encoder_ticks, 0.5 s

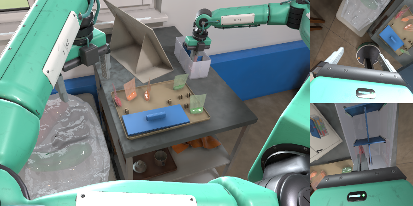R joints 93 57 -104 89 -86 74 -116, 638 -387 881, 4 6 -100, -54 -84 -8, 2. L joints 115 51 -91 103 -70 104 -125, 539 267 1160, 0 0 -100, 0 -100 0, 110. Torso joints 598. Base. Camera 127 510 1530, 46 -57 -68, -75 -66 5
3106,2693,863,3057,1067,2892,729,2,3357,2626,1018,3222,1252,3236,624,110,598,0,0,2048

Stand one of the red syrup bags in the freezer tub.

3077,2693,862,3053,1058,2856,725,9,3356,2626,1017,3223,1251,3236,624,110,598,0,0,2048
